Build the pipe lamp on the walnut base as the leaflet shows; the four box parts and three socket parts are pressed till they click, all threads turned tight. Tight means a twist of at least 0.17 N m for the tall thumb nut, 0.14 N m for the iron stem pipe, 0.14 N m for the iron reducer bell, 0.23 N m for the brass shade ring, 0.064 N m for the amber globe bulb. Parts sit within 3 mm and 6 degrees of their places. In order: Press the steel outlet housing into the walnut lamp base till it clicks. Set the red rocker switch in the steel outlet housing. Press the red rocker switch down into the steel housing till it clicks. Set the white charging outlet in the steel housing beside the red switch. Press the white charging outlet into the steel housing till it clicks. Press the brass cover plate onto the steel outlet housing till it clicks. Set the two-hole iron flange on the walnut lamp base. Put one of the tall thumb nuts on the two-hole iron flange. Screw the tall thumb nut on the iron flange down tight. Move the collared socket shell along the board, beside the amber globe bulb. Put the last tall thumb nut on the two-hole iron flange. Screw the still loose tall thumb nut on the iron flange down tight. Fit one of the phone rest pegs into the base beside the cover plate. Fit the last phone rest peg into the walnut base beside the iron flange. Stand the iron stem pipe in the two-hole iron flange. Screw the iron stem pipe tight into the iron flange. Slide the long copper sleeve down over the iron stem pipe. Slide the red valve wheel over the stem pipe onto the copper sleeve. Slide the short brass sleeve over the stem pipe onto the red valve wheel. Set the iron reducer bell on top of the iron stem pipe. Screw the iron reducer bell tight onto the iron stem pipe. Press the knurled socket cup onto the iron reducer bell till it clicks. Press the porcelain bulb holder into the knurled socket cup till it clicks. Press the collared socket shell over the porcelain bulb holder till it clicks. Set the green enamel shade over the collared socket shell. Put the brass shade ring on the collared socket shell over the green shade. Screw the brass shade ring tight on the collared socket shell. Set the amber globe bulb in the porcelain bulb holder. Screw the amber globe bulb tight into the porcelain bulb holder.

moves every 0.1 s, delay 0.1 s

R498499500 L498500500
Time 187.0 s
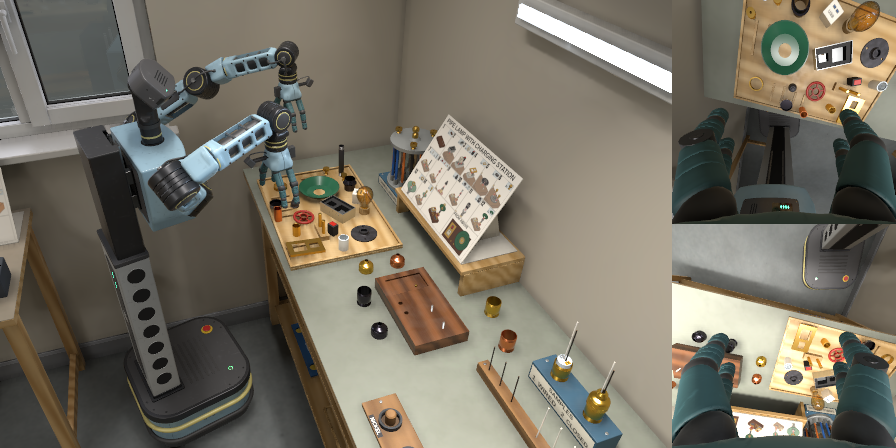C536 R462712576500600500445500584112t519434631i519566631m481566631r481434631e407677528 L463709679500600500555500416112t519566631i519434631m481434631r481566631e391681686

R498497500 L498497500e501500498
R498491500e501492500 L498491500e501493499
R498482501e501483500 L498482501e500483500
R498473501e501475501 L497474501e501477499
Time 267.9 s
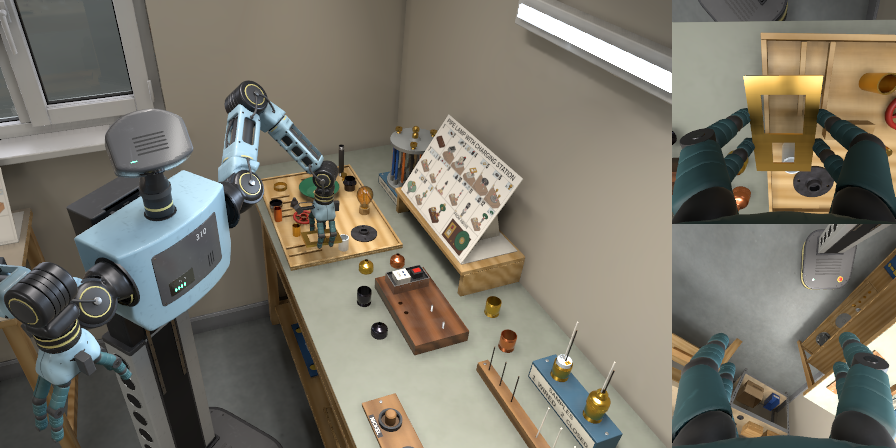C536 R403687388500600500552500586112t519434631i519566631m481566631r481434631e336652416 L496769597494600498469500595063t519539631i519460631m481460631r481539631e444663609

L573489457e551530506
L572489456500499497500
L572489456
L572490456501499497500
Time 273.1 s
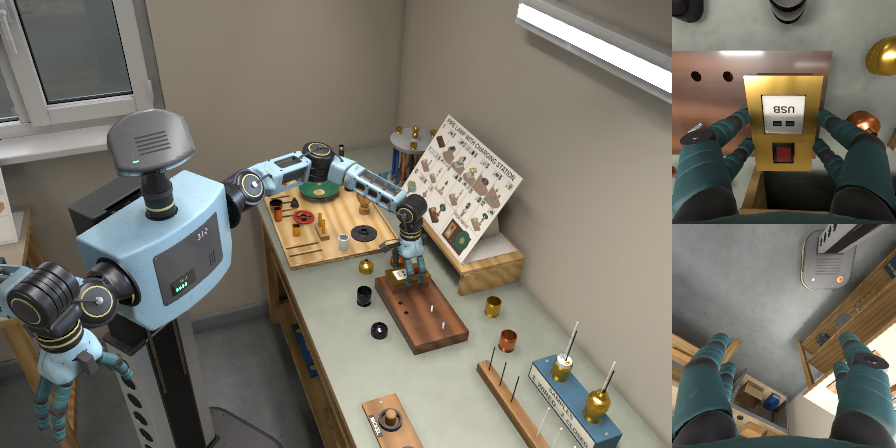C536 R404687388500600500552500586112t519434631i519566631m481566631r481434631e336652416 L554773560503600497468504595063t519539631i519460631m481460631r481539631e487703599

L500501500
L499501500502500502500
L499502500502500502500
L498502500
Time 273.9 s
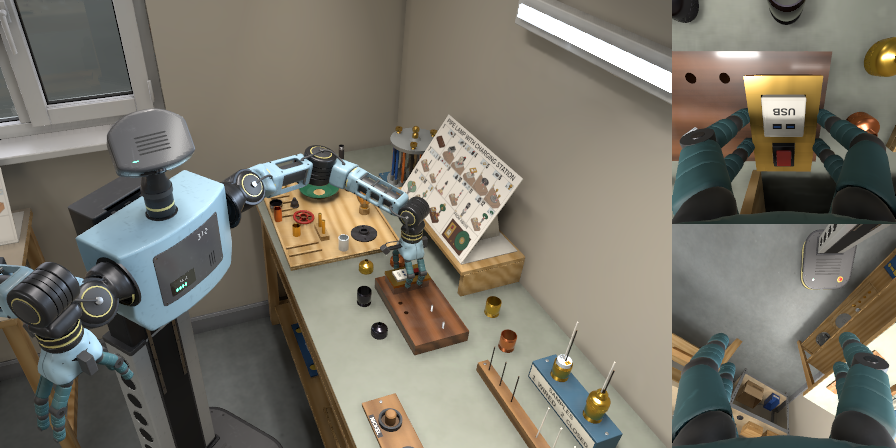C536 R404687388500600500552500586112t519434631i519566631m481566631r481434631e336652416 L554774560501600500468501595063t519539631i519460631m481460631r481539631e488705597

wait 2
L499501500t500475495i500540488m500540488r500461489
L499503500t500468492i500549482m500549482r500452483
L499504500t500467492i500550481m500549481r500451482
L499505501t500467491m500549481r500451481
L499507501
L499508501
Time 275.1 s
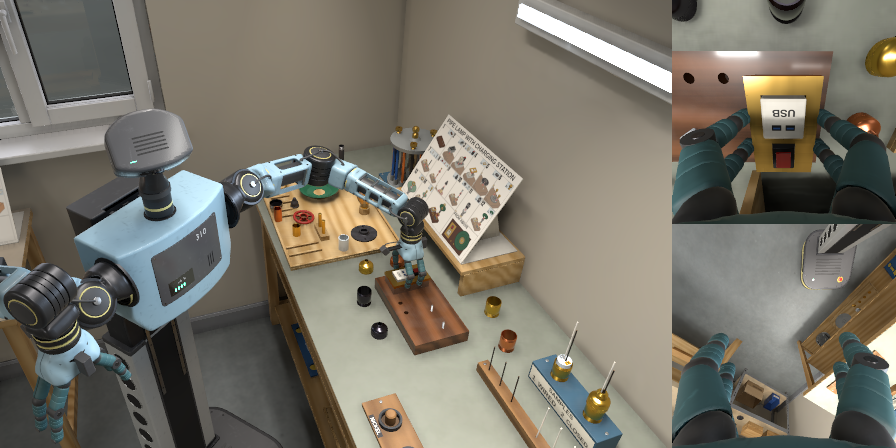C536 R403687388500600500552500586112t519434631i519566631m481566631r481434631e336652416 L554775560501600500467501595062t519538631i519460631m481461631r481539631e488705597

L499514500
L499515500
L499517500
L499518500
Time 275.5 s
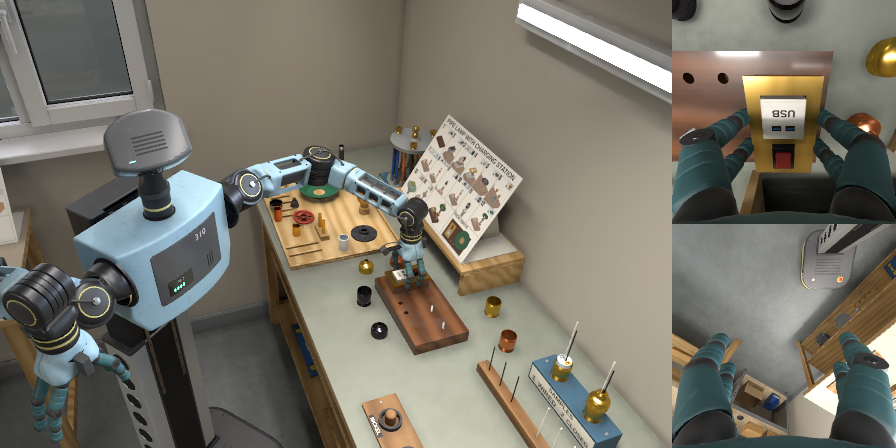C536 R403687388500600500552500586112t519434631i519566631m481566631r481434631e336652416 L554775560502600500467501595062t519538630i519460631m481461631r481539631e488705597

L502501501500500500500
hold
hold
hold
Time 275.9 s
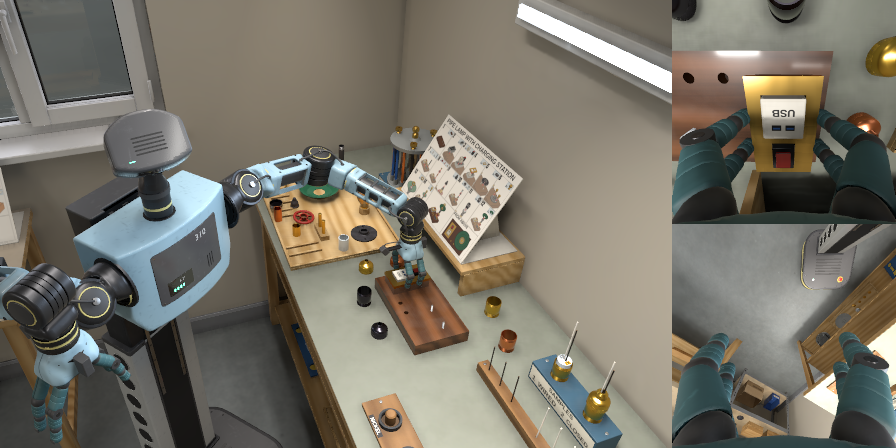C536 R403687388500600500552500586112t519434631i519566631m481566631r481434631e336652416 L554774560502600500467501595062t519538630i519460631m481461631r481539631e488705597

hold
hold
L500500500
hold
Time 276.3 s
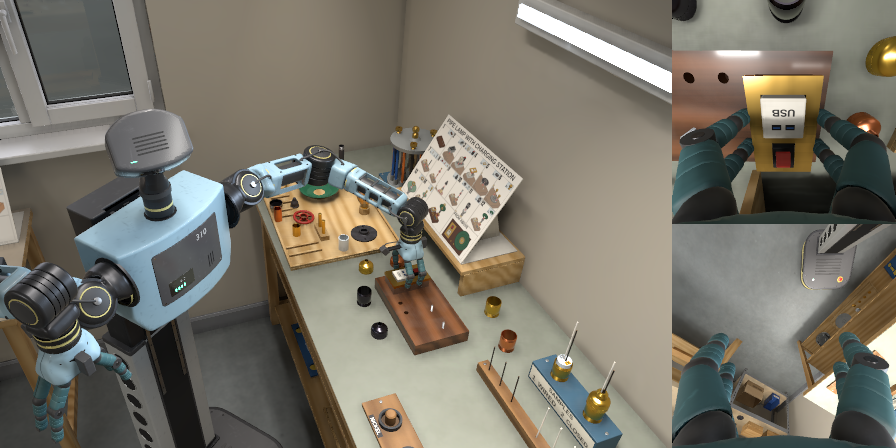C536 R403687388500600500552500586112t519434631i519566631m481566631r481434631e336652416 L554774560502600500467501595062t519538630i519460631m481461631r481539631e488705597

hold
hold
L500499500
hold
hold
hold
L499499500
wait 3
L500500500t500473494i500541488m500541488r500460488
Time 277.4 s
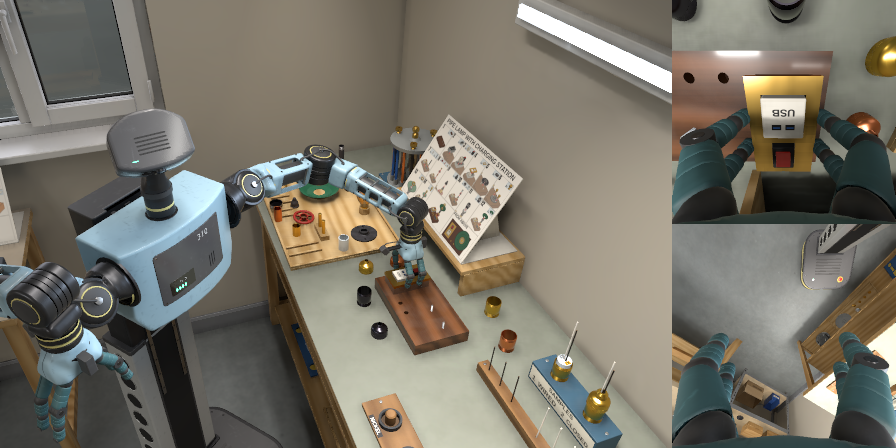C536 R404687388500600500552500586112t519434631i519566631m481566631r481434631e336652416 L554774560502600500467501595062t519538630i519460631m481461631r481539631e488704597

L501501501t500490499i500517498m500517498r500484498
L502502501t500501500i500499500m500499500r500501500
L502503501t500503500i500497500m500497500r500503500
Lt500504500i500495500m500495500r500504500
Lt500507500i500493500m500493500r500507500
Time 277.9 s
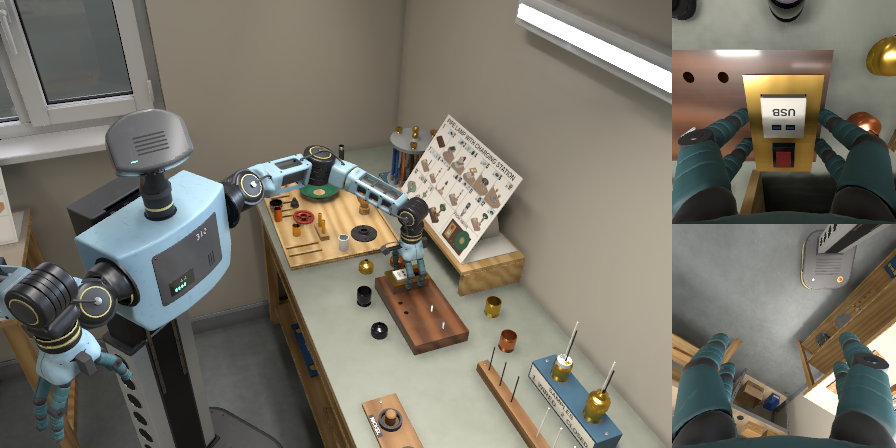C536 R403687388500600500552500586112t519434631i519566631m481566631r481434631e336652416 L554775560502600500467501595067t519541630i519458631m481458631r481542631e488705597

Li500495500m500495500
Lt500504501i500498500m500498500r500503500
Lt500501501
hold
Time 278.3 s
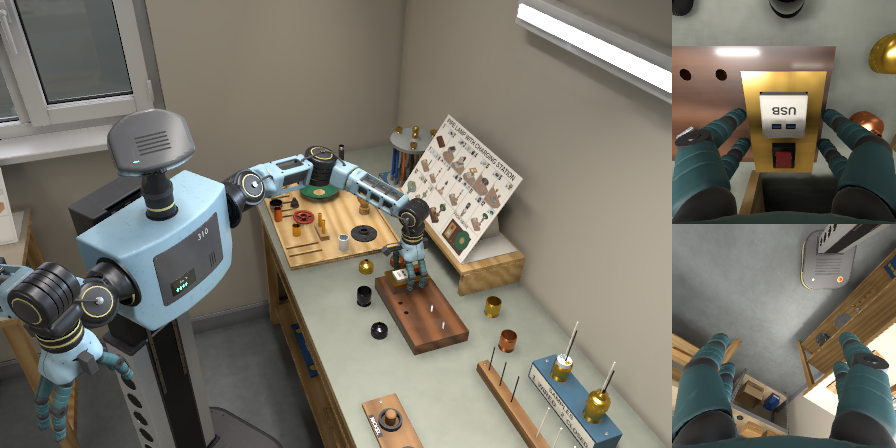C536 R404687388500600500552500586112t519434631i519566631m481566631r481434631e336652416 L555775561502600500467501595078t519547631i519453631m481453631r481547631e488705597

L499498500t500499500
L499494500
L499488500
L499481501
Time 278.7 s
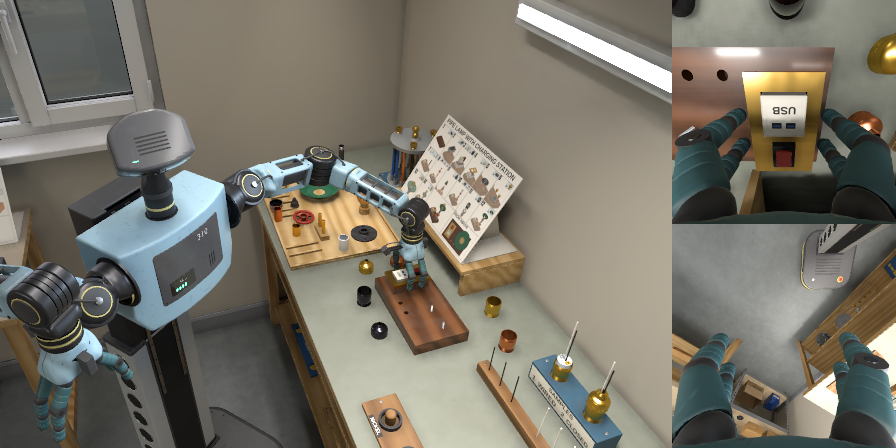C536 R404687388500600500552500586112t519434631i519566631m481566631r481434631e336652416 L555774561502600500467501595077t519546631i519453631m481453631r481547631e488704597

L498476501
L498476500
L498478500500500501500
L499485500
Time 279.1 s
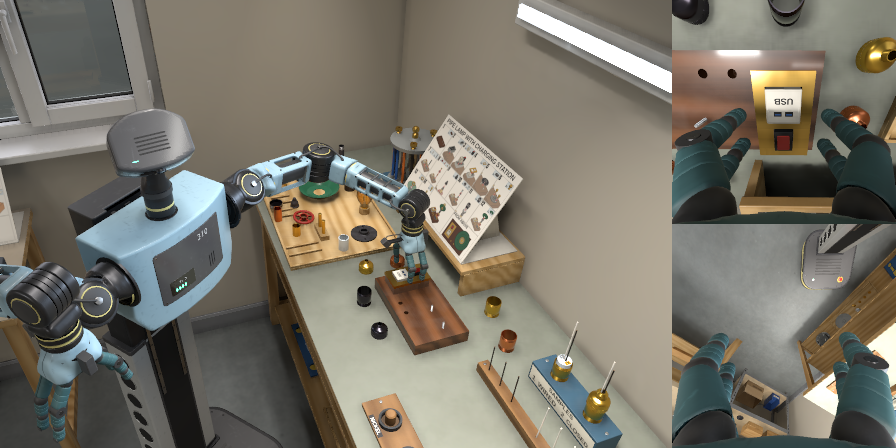C536 R404687388500600500552500586112t519434631i519566631m481566631r481434631e335652416 L555767561502600500467501595077t519546631i519453631m481453631r481547631e488703598

hold
hold
hold
L497497507500499500500t500495500i500505500m500505500r500494500
L494496514t500488500i500512500m500512500r500487500
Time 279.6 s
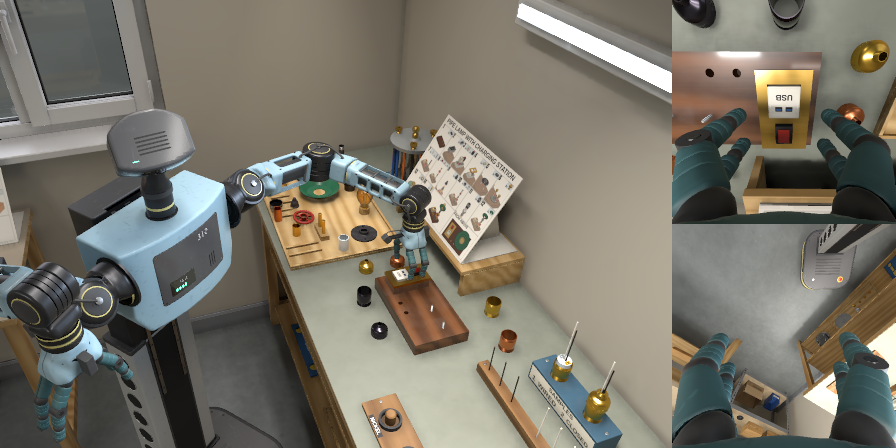C536 R404687388500600500552500586112t519434631i519566631m481566631r481434631e336652416 L555765561501600500467501595077t519546631i519453631m481453631r481547631e488702598

L490496526500497500500t500488500i500512500m500512500r500487500
L486498537500495500500t500488500i500512500m500512500r500487500
L482501550500493500500t500497500i500504500m500505500r500495500
L478504560500491500500t500487497i500520496m500520496r500480496
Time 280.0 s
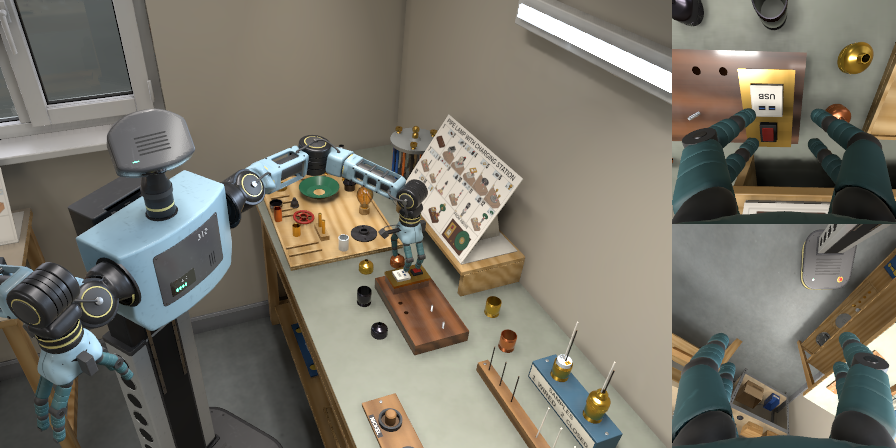C536 R404687388500600500552500586112t519434631i519566631m481566631r481434631e335652416 L552764569501600500464501593051t519533631i519465631m481466631r481533631e482694603

L475508568500490500500t500497500i500504500m500504500r500496500
L474511573500488500500t500485497i500521495m500521495r500479495
L473513575500488500500t500503501i500496501m500495501r500506501
L473514575500487500500
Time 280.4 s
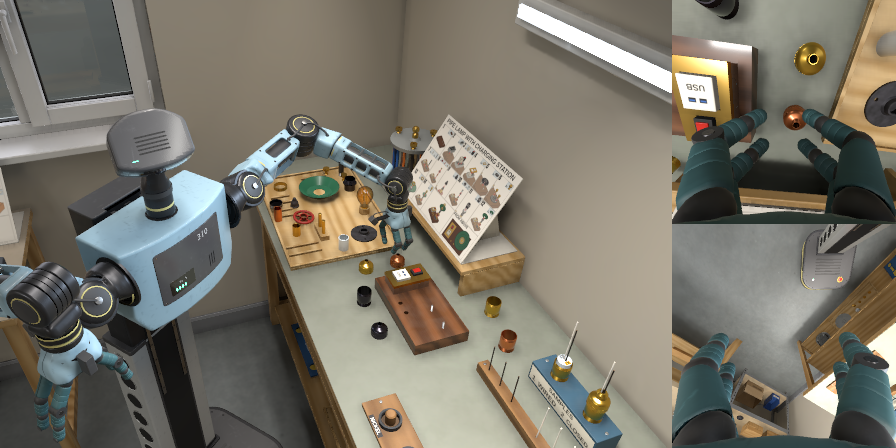C536 R404687388500600500552500586112t519434631i519566631m481566631r481434631e336652416 L544767592501600499453501588027t519522630i519479629m481480629r481519629e473682607

L475514571500488500500r500511502
L477514566501489500500m500495501e488497505
L479514558501491500500r500502501
L482515550501493500500
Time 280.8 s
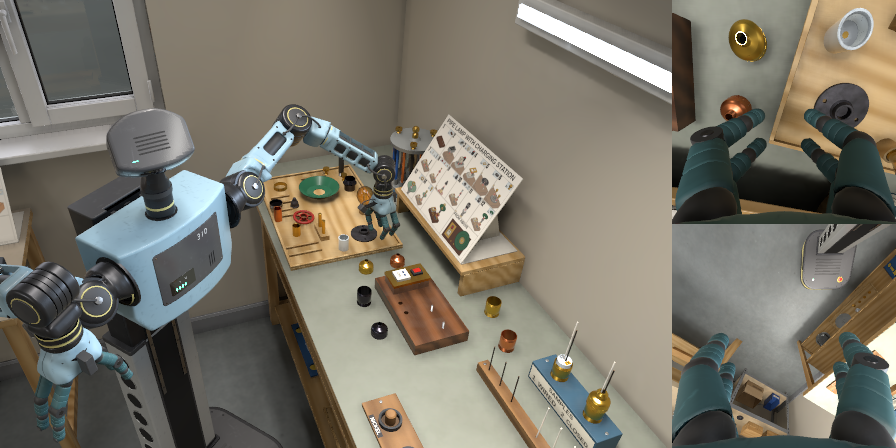C536 R404687388500600500552500586112t519434631i519566631m481566631r481434631e336652416 L536772615501600499441502581041t519529631i519472631m481472631r481528630e469680609

L484514542501494500500
L487512535
L490509526501497500500
L493506519
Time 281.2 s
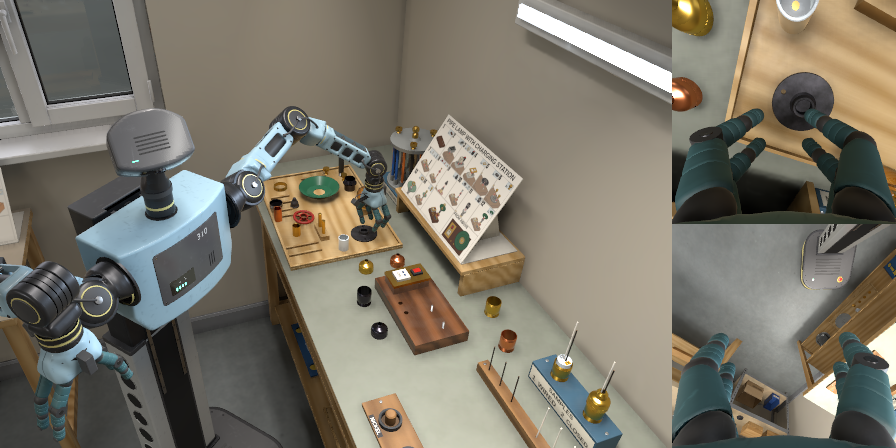C536 R404687388500600500552500586112t519434631i519566631m481566631r481434631e336652416 L531777629501600499436501577041t519529631i519471631m481471631r481529631e468681610

L495503511
L497501506500500500500
hold
hold
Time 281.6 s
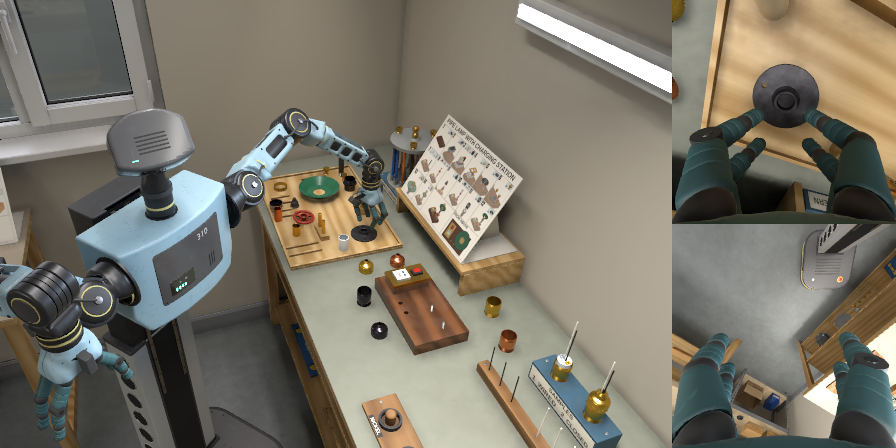C536 R404687388500600500552500586112t519434631i519566631m481566631r481434631e336652416 L530778633501600499436501577041t519529631i519471631m481471631r481529631e469682610

hold
hold
hold
L499499499
L500499498
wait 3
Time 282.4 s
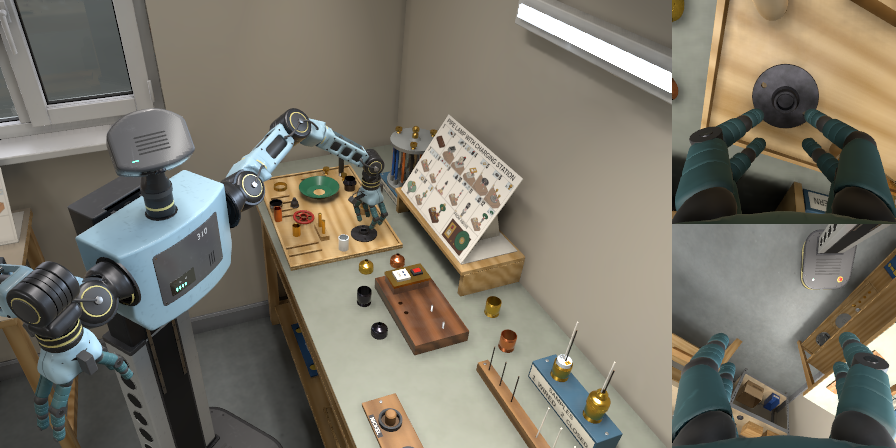C536 R404687388500600500552500586112t519434631i519566631m481566631r481434631e336652416 L530778633501600499436501577041t519529631i519471631m481471631r481529631e469682610

hold
L497507499500500501500
L496515498501500502500
L496520498
L498519499
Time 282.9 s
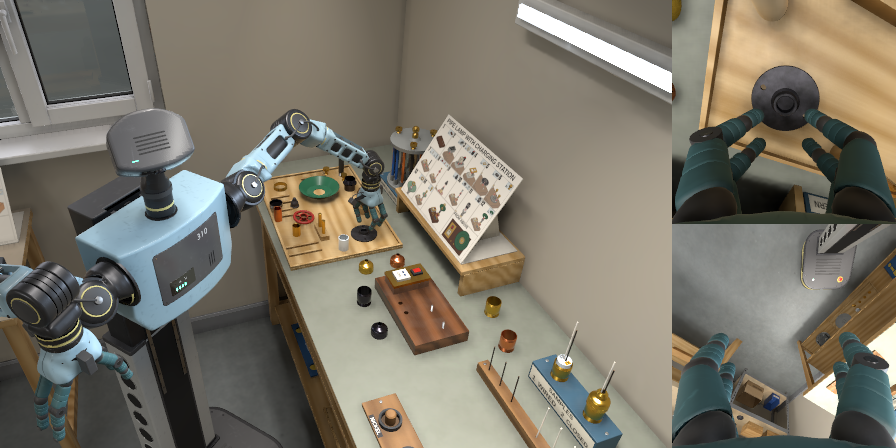C536 R403687388500600500552500586112t519434631i519566631m481566631r481434631e336652416 L529781632500600500436500577041t519529631i519471631m481471631r481529631e470684609

L499514499
L499509500
hold
hold
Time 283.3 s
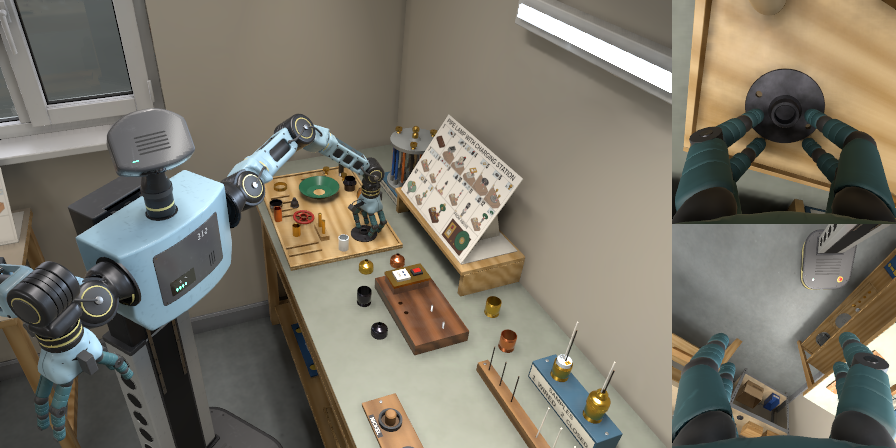C536 R404687388500600500552500586112t519434631i519566631m481566631r481434631e336652416 L529786632499600500436500577041t519529631i519471631m481471631r481529631e472686609

hold
hold
Lt500495500i500505500m500505500r500494500
Lt500489500i500511500m500512500r500488500
Lt500489500r500499500
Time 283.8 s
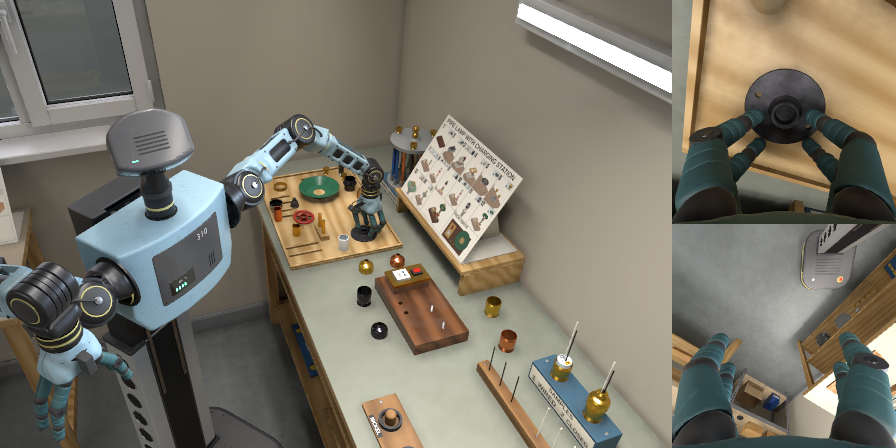C536 R404687388500600500552500586112t519434631i519566631m481566631r481434631e336652416 L529786632500600500436500577038t519527631i519473631m481473631r481528631e472686609

Lt500498499i500504499m500505499r500494498
Lt500492497i500514495m500518494r500482494
Lt500483492i500525488m500529486r500470487
Lt500479491i500528486m500532484r500470485
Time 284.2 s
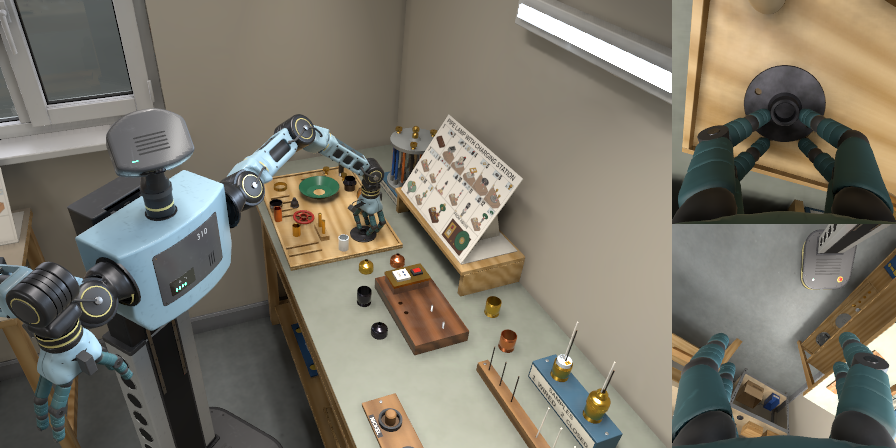C536 R404687388500600500552500586112t519434631i519566631m481566631r481434631e336652416 L529786632500600500436500577025t519523630i519481630m481478631r481517629e472686609

Lt499481492i500521490m500527487r500484492
Lt499485495i500512495m500516493r500503502
Lt500491497i500513494m500514493r500500502
L499497499t500491498i500513495m500521490r500491498
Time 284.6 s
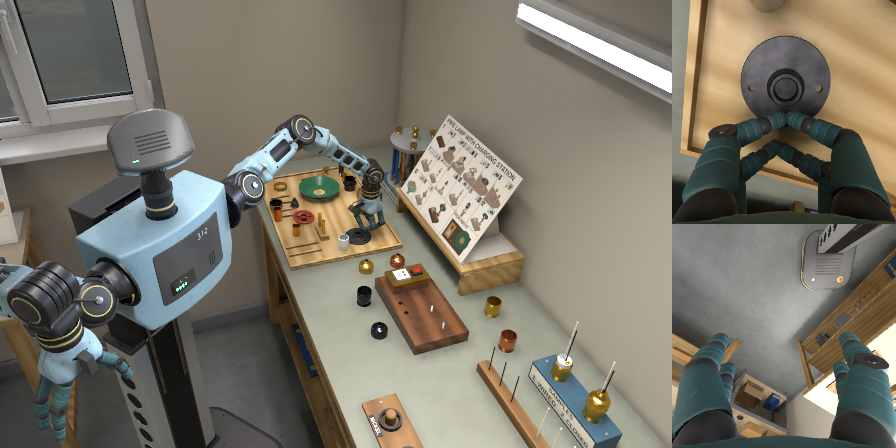C536 R404687388500600500552500586112t519434631i519566631m481566631r481434631e336652416 L529786632499600500436499577000t519509625i519496623m481490627r481500621e472686609

L499491499t500507506i500488507m500493505r500513508
L499491499t500504503i500497503m500501501r500502503
L499493500t500507504i500488506m500491504r500511506
Lt500504502r500508503
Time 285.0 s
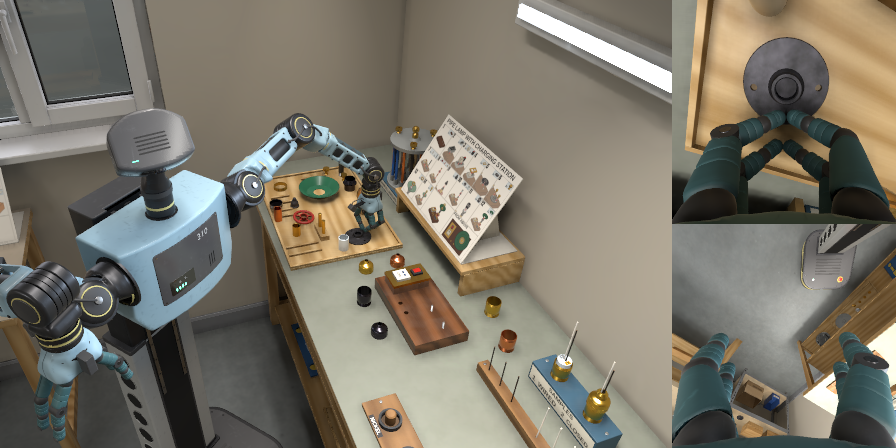C536 R404687388500600500552500586112t519434631i519566631m481566631r481434631e336652416 L529784632500600500436500577004t519512629i519492628m481491628r481508628e471685609

hold
Lt500504501i500494501m500495501r500506501
L499491500t500514500i500486500m500486500r500515500
L499480499t500513500m500487500
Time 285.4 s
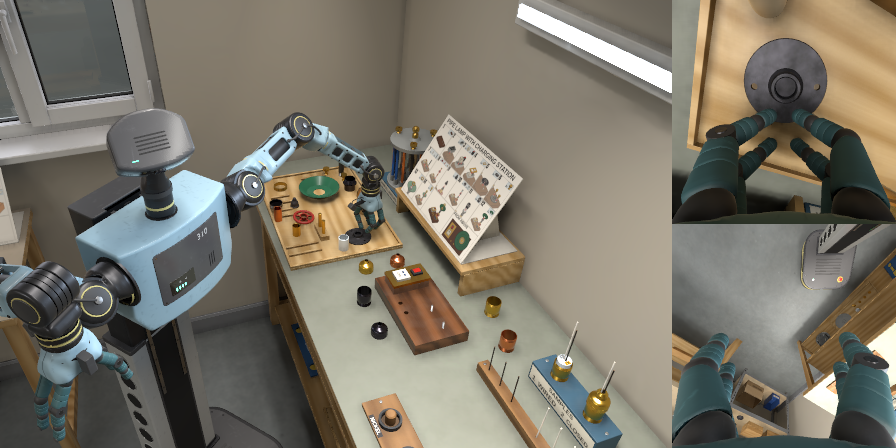C536 R404687388500600500552500586112t519434631i519566631m481566631r481434631e336652416 L529784632500600500436500577018t519517631i519483631m481483631r481517631e471685609

L499477499
L499484499i500495500
hold
hold
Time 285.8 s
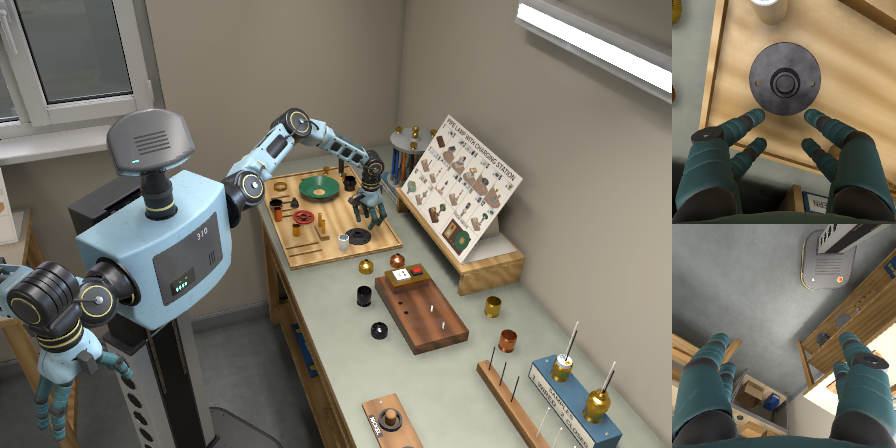C536 R403687388500600500552500586112t519434631i519566631m481566631r481434631e336652416 L529778632500600500436499577041t519529631i519472631m481472631r481529631e469681609

L500499500
hold
L499498499500503500500
L497497497500512500500
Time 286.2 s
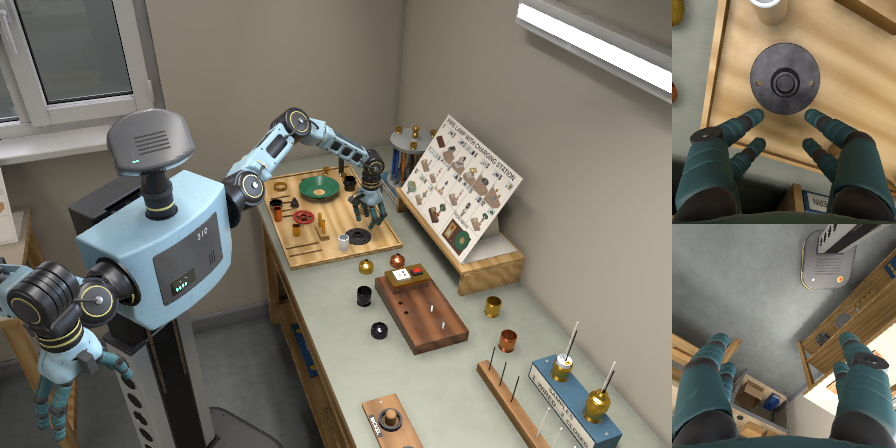C536 R404687388500600500552500586112t519434631i519566631m481566631r481434631e336652416 L529778632499600500436499577041t519529631i519471631m481471631r481529631e469681609

L496495495500522500500
L495496493500532500500
L494497491500537500500
L492498489500537500500
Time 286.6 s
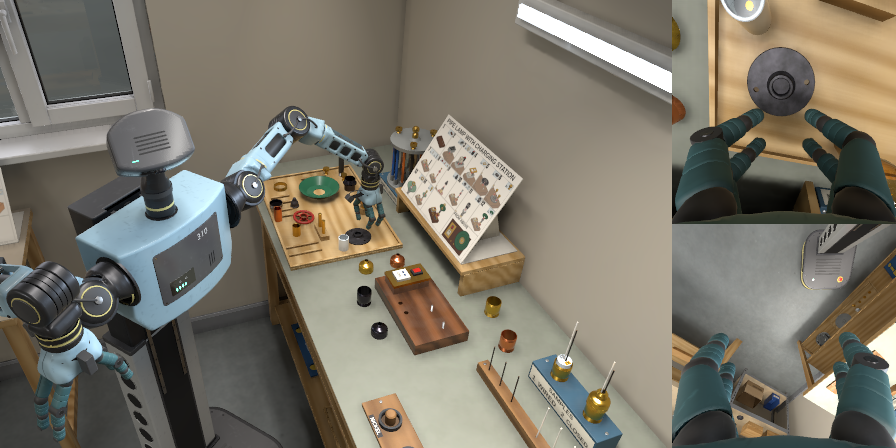C536 R404687388500600500552500586112t519434631i519566631m481566631r481434631e336652416 L528777631500600500457499590041t519529631i519471631m481471631r481529631e467680610

L492497488500532500500
L492497488499521500500
L493498489
L494499493
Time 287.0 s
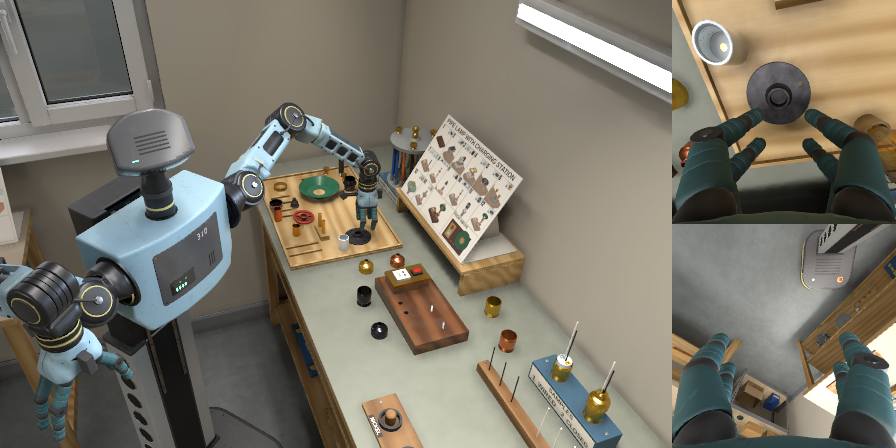C536 R404687388500600500552500586112t519434631i519566631m481566631r481434631e336652416 L526776627500600500490500599041t519529631i519471631m481471631r481529631e465677610

L496499496500501500500
hold
hold
hold
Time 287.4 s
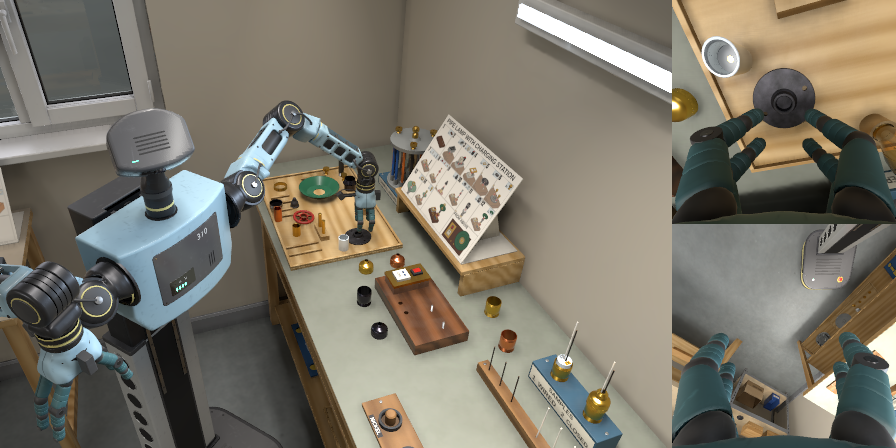C536 R404687388500600500552500586112t519434631i519566631m481566631r481434631e336652416 L525776626500600500492500600041t519529631i519471631m481471631r481529631e464677610

L500509499
L500519499
L499526499
L499526499
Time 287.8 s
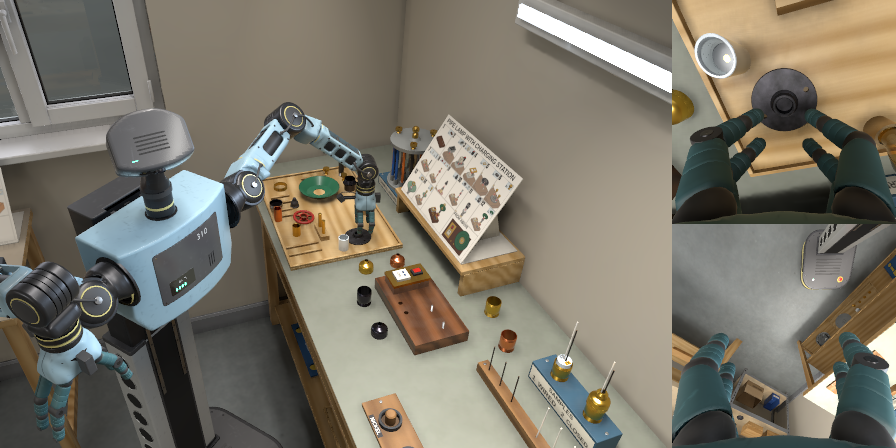C536 R403687388500600500552500586112t519434631i519566631m481566631r481434631e336652416 L525779626500600500492500600041t519529631i519471631m481471631r481529631e465678610

L499518500500500499500
L499511500
hold
hold
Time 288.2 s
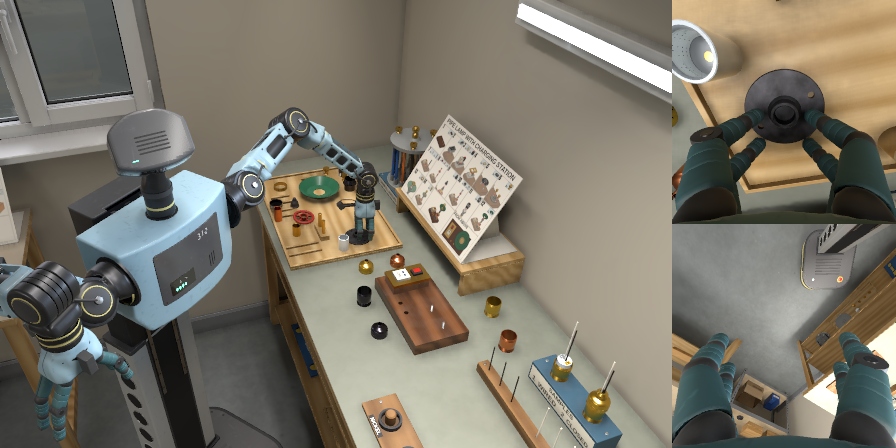C536 R404687388500600500552500586112t519434631i519566631m481566631r481434631e336652416 L525786626500600500491500600041t519529631i519471631m481471631r481529631e468681610

hold
hold
Lt500494500i500506500m500506500r500495500
Lt500488500i500512500m500512500r500489500
Lt500488500m500512500r500489500
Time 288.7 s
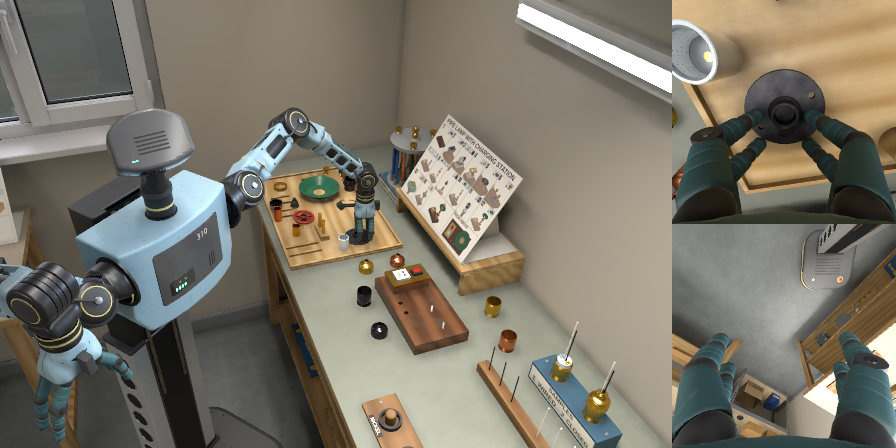C536 R404687388500600500552500586112t519434631i519566631m481566631r481434631e336652416 L525786625500600500491500600033t519524631i519475631m481475631r481526631e468682610

Lt500496499i500506499m500506499r500495499
Lt500490496i500517494m500516494r500485495
Lt500482492i500529486m500525487r500474488
Lt500479490i500532483m500527484r500472485
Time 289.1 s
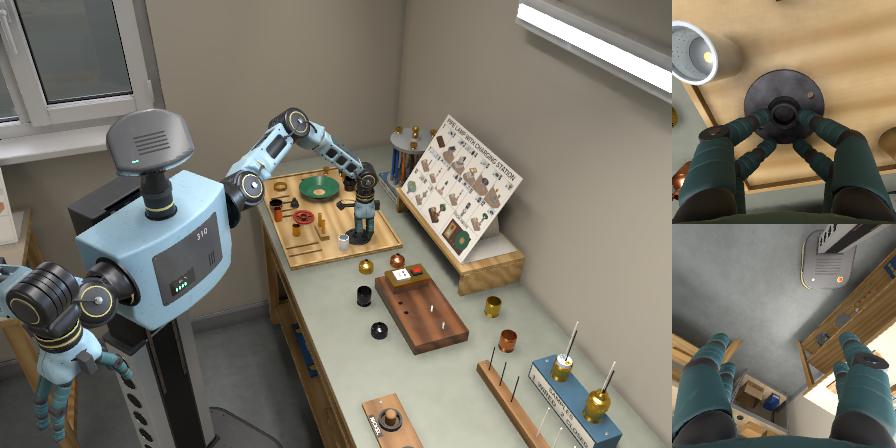C536 R404687388500600500552500586112t519434631i519566631m481566631r481434631e336652416 L525786625500600500492500600024t519520630i519480631m481492627r481510627e468682610

Lt500476490i500535482m500521488r500479488
Lm500517490r500483490
Lm500516491r500483491
L499498500
L499491500e494498502
L500482499500502500500
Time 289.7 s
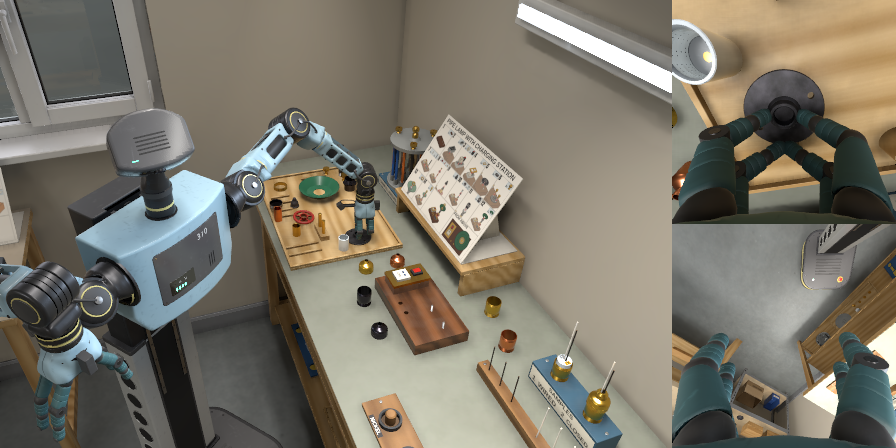C536 R404687388500600500552500586112t519434631i519566631m481566631r481434631e336652416 L525786626500600500492500600023t519519630i519480630m481495625r481506626e468681610

L501469496500511500500
L502460490500522500500
L507458477500534500500
L512463463500543500500
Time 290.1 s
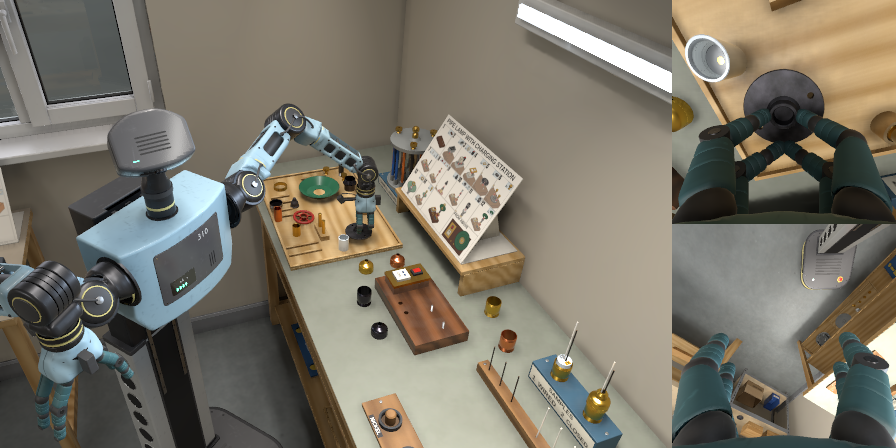C536 R404687388500600500552500586112t519434631i519566631m481566631r481434631e336652416 L525776624501600500506500600023t519519630i519479631m481495625r481506626e463677610

L516473452500548500500
L518482448500551500500
L518488447500551500500e509510500
L518491448500551500500
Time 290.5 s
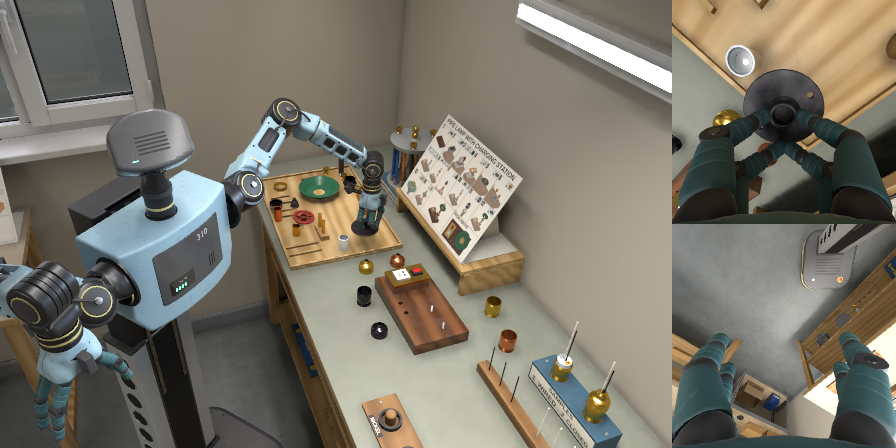C536 R404687388500600500552500586112t519434631i519566631m481566631r481434631e336652416 L531768609500600500557500582023t519519630i519479631m481495625r481506626e464676610

L517491449500551500500
L517491450500551500500
L516491450500551500500
L516492451499551500500
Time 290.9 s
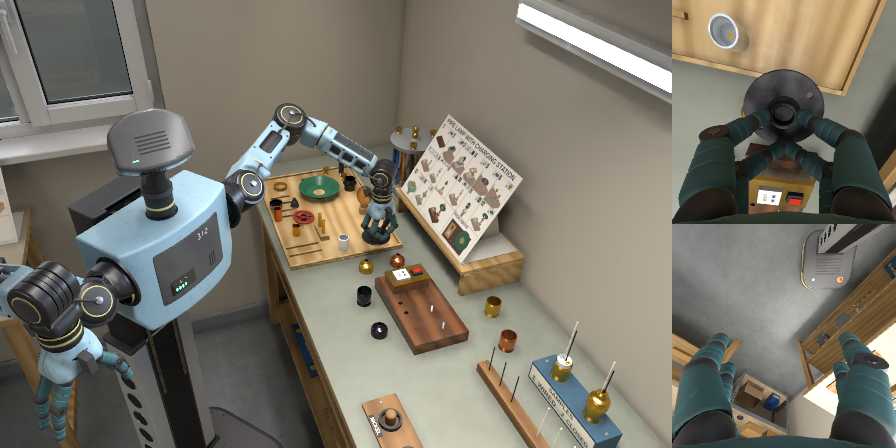C536 R404687388500600500552500586112t519434631i519566631m481566631r481434631e336652416 L537765592500600500593500536023t519519630i519479631m481495625r481506626e469681609

L516493451499551500500
L516493452500551500500
L516494452500551500500
L516495452500551500500
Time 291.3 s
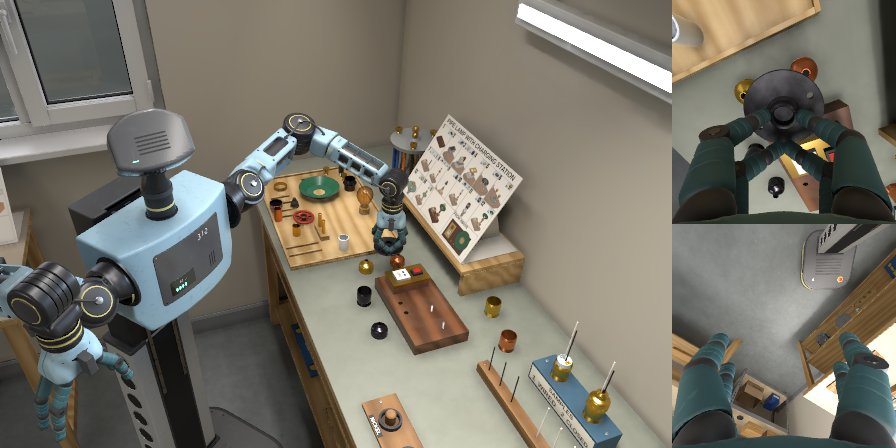C536 R404687388500600500552500586112t519434631i519566631m481566631r481434631e336652416 L543763576500600500598500478023t519519630i519479631m481495625r481506626e477689606

L516497451500551499500
L517498450500551499500
L517499449500551499500
L517499448500551500500t500478491i500536481m500517490r500483490
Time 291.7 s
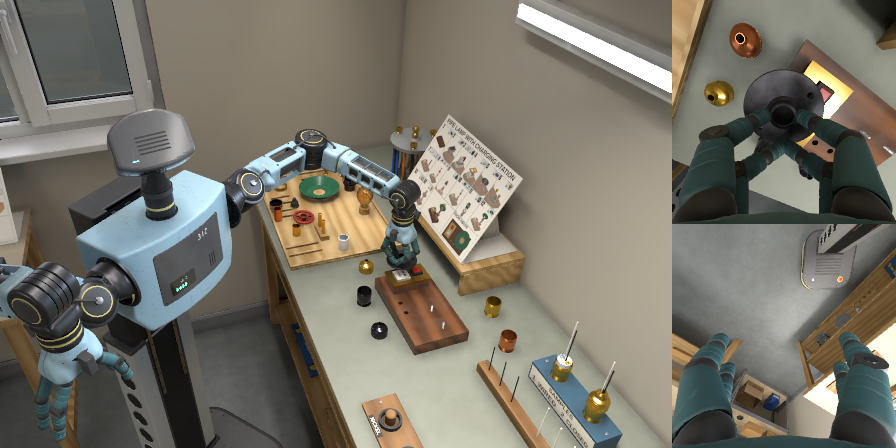C536 R404687388500600500552500586112t519434631i519566631m481566631r481434631e336652416 L548763562500600500574500433023t519519630i519479631m481495625r481506626e484696602

L518499446500551500500e530526465
L518501446500550499500e530522461
L517502447500547499500e527519460
L516504450500542499500
